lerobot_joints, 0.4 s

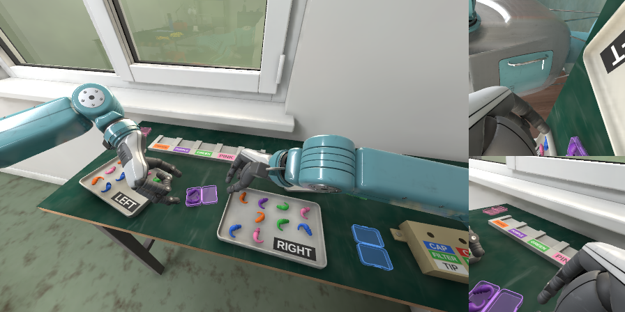R joints 106 26 -83 118 56 -56 89, 522 86 40, -21 53 -82, 93 37 0, 5, tips 15 32 124, 15 61 126, 7 43 74. L joints 95 69 -65 111 138 -83 -130, 478 204 52, 26 -62 -74, 92 40 -1, 40, tips 15 -9 124, 15 -84 126, 7 -44 74. Torso joints 47. Base. Camera 283 19 357, 72 17 -67, 23 -97 0
{"right_j1.pos": 106.4, "right_j2.pos": 25.8, "right_j3.pos": -83.2, "right_j4.pos": 117.8, "right_j5.pos": 55.7, "right_j6.pos": -55.5, "right_j7.pos": 89.3, "right_grip.pos": 5, "right_thumb_x.pos": 15.3, "right_thumb_y.pos": 32.4, "right_thumb_z.pos": 124.4, "right_index_x.pos": 15.3, "right_index_y.pos": 61.3, "right_index_z.pos": 125.8, "right_middle_x.pos": 6.7, "right_middle_y.pos": 43.1, "right_middle_z.pos": 73.9, "left_j1.pos": 94.5, "left_j2.pos": 68.6, "left_j3.pos": -64.6, "left_j4.pos": 110.6, "left_j5.pos": 137.7, "left_j6.pos": -83.2, "left_j7.pos": -130.2, "left_grip.pos": 42, "left_thumb_x.pos": 15.1, "left_thumb_y.pos": -9.1, "left_thumb_z.pos": 124.1, "left_index_x.pos": 14.9, "left_index_y.pos": -84.2, "left_index_z.pos": 125.5, "left_middle_x.pos": 6.6, "left_middle_y.pos": -43.8, "left_middle_z.pos": 74.5, "t1.pos": 47.3, "forward.pos": 0.0, "left.pos": 0.0, "turn_left.pos": 0.0}

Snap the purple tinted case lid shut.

{"right_j1.pos": 106.4, "right_j2.pos": 25.8, "right_j3.pos": -83.1, "right_j4.pos": 117.9, "right_j5.pos": 55.7, "right_j6.pos": -55.6, "right_j7.pos": 89.3, "right_grip.pos": 5, "right_thumb_x.pos": 15.3, "right_thumb_y.pos": 32.1, "right_thumb_z.pos": 124.4, "right_index_x.pos": 15.1, "right_index_y.pos": 61.2, "right_index_z.pos": 125.7, "right_middle_x.pos": 6.6, "right_middle_y.pos": 43.1, "right_middle_z.pos": 74.0, "left_j1.pos": 93.6, "left_j2.pos": 68.5, "left_j3.pos": -64.7, "left_j4.pos": 109.9, "left_j5.pos": 138.3, "left_j6.pos": -83.7, "left_j7.pos": -133.4, "left_grip.pos": 42, "left_thumb_x.pos": 15.1, "left_thumb_y.pos": -8.9, "left_thumb_z.pos": 124.1, "left_index_x.pos": 14.7, "left_index_y.pos": -84.6, "left_index_z.pos": 125.5, "left_middle_x.pos": 6.6, "left_middle_y.pos": -43.9, "left_middle_z.pos": 74.1, "t1.pos": 47.2, "forward.pos": 0.0, "left.pos": 0.0, "turn_left.pos": 0.0}
